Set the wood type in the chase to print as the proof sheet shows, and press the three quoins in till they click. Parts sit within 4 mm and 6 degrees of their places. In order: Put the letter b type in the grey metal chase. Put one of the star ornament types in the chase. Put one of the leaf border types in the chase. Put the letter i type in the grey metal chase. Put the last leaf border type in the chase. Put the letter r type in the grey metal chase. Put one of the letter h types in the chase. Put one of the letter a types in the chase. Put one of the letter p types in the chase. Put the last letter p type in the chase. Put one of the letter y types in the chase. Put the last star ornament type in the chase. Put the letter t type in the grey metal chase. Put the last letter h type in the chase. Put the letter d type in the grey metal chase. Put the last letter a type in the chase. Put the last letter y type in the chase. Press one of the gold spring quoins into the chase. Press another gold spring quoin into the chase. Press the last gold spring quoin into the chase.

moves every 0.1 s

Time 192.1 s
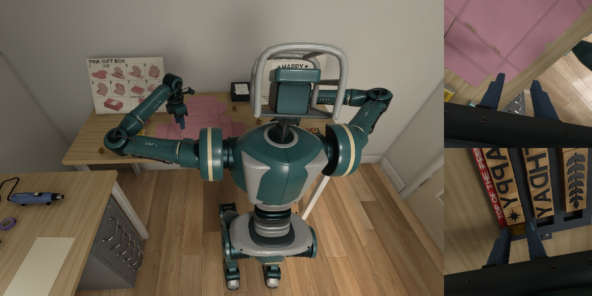C547 R585700466500600500502500400024e654632438 L451671447500600500553500415042e411641389

R500503500
R500506500
R500509500
R500509500
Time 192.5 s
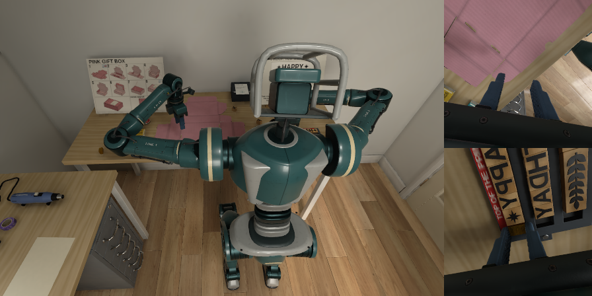C547 R585700466500600500502500400024e653632438 L451671447500600500553500415042e411641389

hold
hold
R500503501
R500498500
R500497500
